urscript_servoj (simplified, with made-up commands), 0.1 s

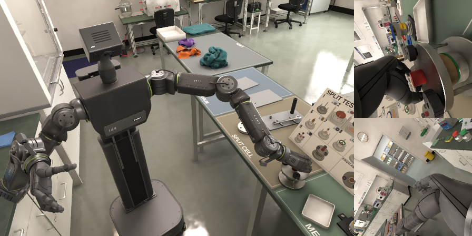R joints 16 54 19 142 48 -67 132, 476 -272 409, 69 73 5, 71 -65 -27, 81, tips 13 -10 103, 18 89 104, 3 90 105, -11 90 102, -24 88 86. L joints 88 49 -119 64 27 -51 38, 652 533 88, 2 82 -57, -100 2 0, 20, tips 13 -17 105, 13 -62 105, 5 -36 62, -8 -33 55, -18 -32 50. Torso joints 744. Base. Camera 936 -199 852, -70 39 -60, 54 84 -8
right: servoj([0.2708, 0.9395, 0.3318, 2.4709, 0.8455, -1.1698, 2.3017])
right: rq_move(0)
right: set_thumb([0.013, -0.010, 0.103])
right: set_index([0.018, 0.089, 0.104])
right: set_middle([0.003, 0.090, 0.105])
right: set_ring([-0.011, 0.090, 0.102])
right: set_little([-0.024, 0.088, 0.086])
left: servoj([1.5386, 0.8561, -2.0821, 1.1190, 0.4729, -0.8930, 0.6674])
left: rq_move(192)
left: set_thumb([0.013, -0.017, 0.105])
left: set_index([0.013, -0.062, 0.105])
left: set_middle([0.005, -0.036, 0.062])
left: set_ring([-0.008, -0.033, 0.055])
left: set_little([-0.018, -0.032, 0.050])
set_torso([0.744])
set_base([0.000, 0.000, 0.0000])

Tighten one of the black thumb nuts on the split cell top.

left: servoj([1.5358, 0.8514, -2.0824, 1.1172, 0.4661, -0.9046, 0.6750])
left: set_ring([-0.008, -0.034, 0.055])
left: set_little([-0.017, -0.032, 0.050])
set_base([0.000, 0.000, -0.0003])
